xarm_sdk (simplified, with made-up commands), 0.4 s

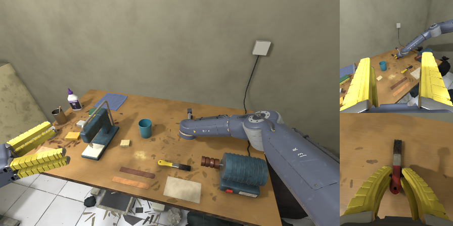R 818 -73 19, 73 -9 -68, -13 -99 0, 23. L 378 326 394, 72 -69 -7, -69 -72 5, 110. Camera 104 5 744, 76 5 -65, 6 -100 0
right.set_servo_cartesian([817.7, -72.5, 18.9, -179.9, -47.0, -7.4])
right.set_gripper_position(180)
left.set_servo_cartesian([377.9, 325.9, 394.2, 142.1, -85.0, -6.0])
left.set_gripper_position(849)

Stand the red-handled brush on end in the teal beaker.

right.set_servo_cartesian([816.7, -71.7, 26.8, -178.5, -46.9, -8.9])
right.set_gripper_position(0)
left.set_servo_cartesian([378.1, 325.9, 394.2, 142.1, -85.0, -6.0])
